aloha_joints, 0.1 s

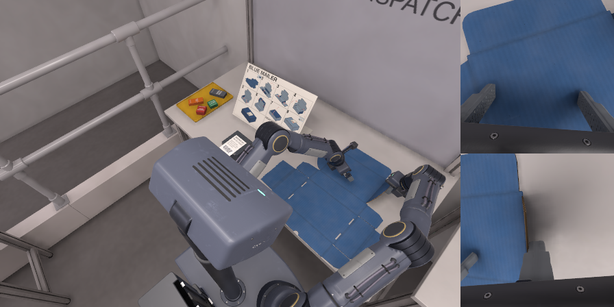R joints 2 69 9 38 -14 67 3, 705 -150 850, 13 26 -96, 4 -96 -26, 0. L joints -11 63 -1 69 -25 23 2, 691 46 818, 47 -21 -86, -41 -91 0, 110. Torso joints 475. Base. Camera -48 -148 1831, 33 50 -80, 76 -65 -9
[-0.186, 1.092, -0.012, 1.206, -0.434, 0.408, 0.032, 1.00, 0.036, 1.197, 0.156, 0.657, -0.249, 1.167, 0.049, 0.00, 0.475, 0.000, 0.000, 0.000]

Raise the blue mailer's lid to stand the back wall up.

[-0.181, 1.110, -0.010, 1.199, -0.432, 0.415, 0.029, 1.00, 0.075, 1.190, 0.180, 0.675, -0.229, 1.143, 0.004, 0.00, 0.474, 0.000, 0.000, -0.001]
